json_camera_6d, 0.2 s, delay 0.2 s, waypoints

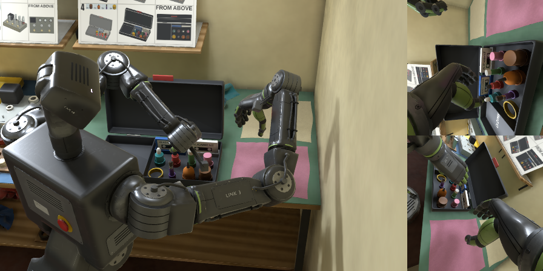R 143 -24 1501, 4 77 64, -74 -41 54, 59, tips 15 10 124, 21 84 125, 4 84 125, -12 85 122, -28 87 109. L -77 29 1564, -49 32 81, -64 50 -58, 44, tips 15 -17 124, 21 -76 126, 4 -76 125, -13 -77 122, -28 -79 109. Base. Camera 1953, -4 -77 -63
{"right": {"position": [0.143, -0.024, 1.501], "rotation": [-0.673, 0.492, -0.553, -0.739, -0.406, 0.538], "gripper": 0.059, "thumb": [0.015, 0.010, 0.124], "index": [0.021, 0.084, 0.125], "middle": [0.004, 0.084, 0.125], "ring": [-0.012, 0.085, 0.122], "little": [-0.028, 0.087, 0.109]}, "left": {"position": [-0.077, 0.029, 1.564], "rotation": [0.597, 0.801, 0.038, -0.638, 0.503, -0.584], "gripper": 0.044, "thumb": [0.015, -0.017, 0.124], "index": [0.021, -0.076, 0.126], "middle": [0.004, -0.076, 0.125], "ring": [-0.013, -0.077, 0.122], "little": [-0.028, -0.079, 0.109]}, "base": [0.000, 0.000, 0.000]}

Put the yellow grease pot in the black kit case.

{"right": {"position": [0.143, -0.023, 1.501], "rotation": [-0.685, 0.486, -0.543, -0.728, -0.412, 0.548], "gripper": 0.059, "thumb": [0.015, 0.010, 0.124], "index": [0.021, 0.084, 0.125], "middle": [0.004, 0.084, 0.125], "ring": [-0.012, 0.084, 0.122], "little": [-0.028, 0.087, 0.109]}, "left": {"position": [-0.103, 0.009, 1.582], "rotation": [0.453, 0.890, -0.060, -0.816, 0.386, -0.431], "gripper": 0.048, "thumb": [0.015, -0.015, 0.124], "index": [0.021, -0.079, 0.126], "middle": [0.004, -0.078, 0.125], "ring": [-0.013, -0.078, 0.122], "little": [-0.027, -0.080, 0.109]}, "base": [0.000, 0.000, 0.000]}
